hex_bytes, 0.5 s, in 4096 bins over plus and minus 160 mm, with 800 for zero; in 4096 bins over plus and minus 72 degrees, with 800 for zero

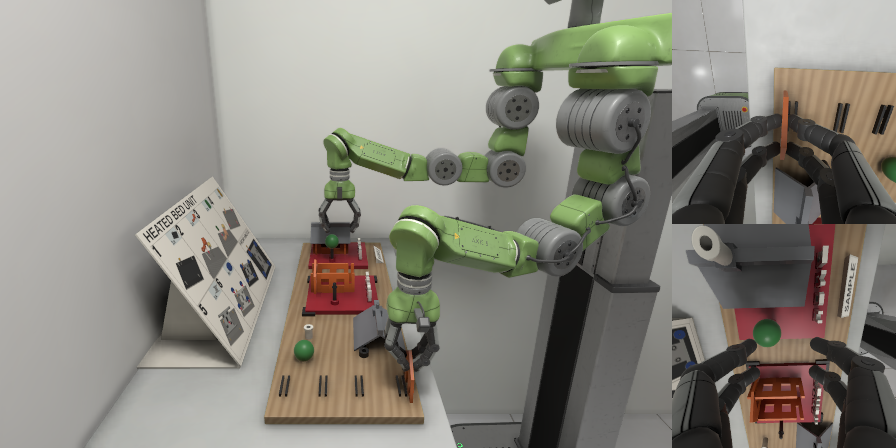R 9 426 1211, 0 100 0, 100 0 -1, 59, tips 18 -38 147, 18 37 147, -18 38 147, -18 -38 147. L 136 496 658, 0 100 0, -100 0 -1, 2, tips 18 9 147, 18 -9 147, -18 -10 147, -18 8 147. Base. Camera 582, 0 33 95, 100 1 0

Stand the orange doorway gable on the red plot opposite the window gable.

80080080080080080087280080080080080080080080080080080080079581C58E800800800FFF8007B27D38008717B580086F7C28007937B7800800800
